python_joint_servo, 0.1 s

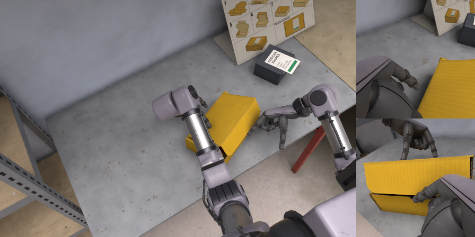R joints 0 -6 114 44 -98 1, 386 -66 94, -44 57 -69, 86 49 -14, 69, tips 15 -12 123, 25 100 126, 5 43 75, -11 40 66, -27 38 59. L joints 26 -9 82 23 -88 4, 561 77 91, -35 -45 -82, -93 28 24, 71, tips 27 20 120, 24 -88 128, 5 -44 68, -11 -41 61, -27 -39 55. Torso joints 520. Base. Camera 52 306 1028, 49 -13 -86, -38 -92 -8
right.servo_j([0.001, -0.104, 1.985, 0.761, -1.707, 0.022])
right.gripper.move(0.069)
right.move_thumb(0.015, -0.012, 0.123)
right.move_index(0.025, 0.100, 0.126)
right.move_middle(0.005, 0.043, 0.075)
right.move_ring(-0.011, 0.040, 0.066)
right.move_little(-0.027, 0.038, 0.059)
left.servo_j([0.458, -0.163, 1.426, 0.401, -1.542, 0.064])
left.gripper.move(0.071)
left.move_thumb(0.027, 0.020, 0.120)
left.move_index(0.024, -0.088, 0.128)
left.move_middle(0.005, -0.044, 0.068)
left.move_ring(-0.011, -0.041, 0.061)
left.move_little(-0.027, -0.039, 0.055)
torso.move(0.520)
base.move(0.000, 0.000, 0.000)

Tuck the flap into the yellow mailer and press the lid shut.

right.servo_j([-0.024, -0.087, 2.059, 0.801, -1.719, 0.051])
right.gripper.move(0.075)
right.move_index(0.027, 0.118, 0.118)
right.move_middle(0.005, 0.044, 0.074)
left.servo_j([0.353, -0.166, 1.501, 0.422, -1.426, -0.018])
left.gripper.move(0.054)
left.move_thumb(0.016, -0.007, 0.127)
left.move_index(0.024, -0.084, 0.128)
torso.move(0.519)
